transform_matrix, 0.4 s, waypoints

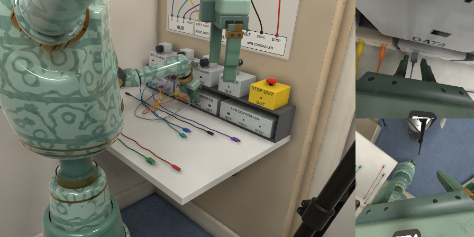R 350 -297 451, 0 0 -100, 0 -100 0, 110. L 445 498 65, 40 29 -87, 59 -81 0, 32. Base. Camera 205 -860 611, 11 90 -43, 99 -10 4
right matrix: 1.000 0.000 0.001 0.350 0.000 -1.000 -0.003 -0.297 0.001 0.003 -1.000 0.451; gripper: 0.110
left matrix: 0.703 0.586 0.404 0.445 0.506 -0.810 0.295 0.498 0.500 -0.002 -0.866 0.065; gripper: 0.032
base: 0.000 0.000 0.000

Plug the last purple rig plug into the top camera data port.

right matrix: 1.000 0.000 0.002 0.349 0.000 -1.000 -0.003 -0.298 0.002 0.003 -1.000 0.451
left matrix: 0.808 0.360 0.467 0.440 0.310 -0.933 0.183 0.456 0.502 -0.003 -0.865 0.104
